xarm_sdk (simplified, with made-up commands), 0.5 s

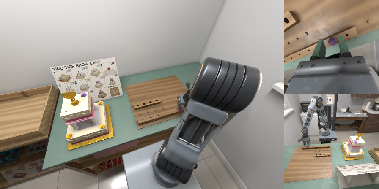R 340 -252 99, 33 -8 -94, -27 -96 -1, 40. Base. Camera 14 141 683, 63 -21 -75, -32 -95 0
arm.set_servo_cartesian([340.0, -251.5, 98.8, -179.1, -20.0, -16.1])
arm.set_gripper_position(358)
base.move(0.0, 0.0, 0.0)

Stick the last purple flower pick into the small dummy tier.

arm.set_servo_cartesian([341.9, -249.6, 79.9, -179.9, -20.0, -15.8])
